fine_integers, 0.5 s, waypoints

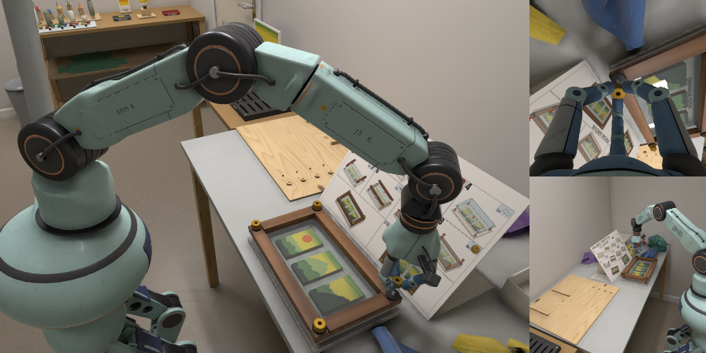R 479 -412 904, 0 0 -100, -57 82 0, 15, tips 0 -13 146, 13 8 146, -15 9 146. Base. Camera 63 -712 1478, 34 73 -59, 91 -42 -1
47914,-41209,90427,9341,-29951,19,1496,0,-1349,14610,1304,785,14614,-1542,872,14622,0,0,0

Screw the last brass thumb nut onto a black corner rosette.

47918,-41209,89028,9328,-29958,28,22,-100,-249,14010,-200,-30,13798,258,-28,13522,13,-5,0
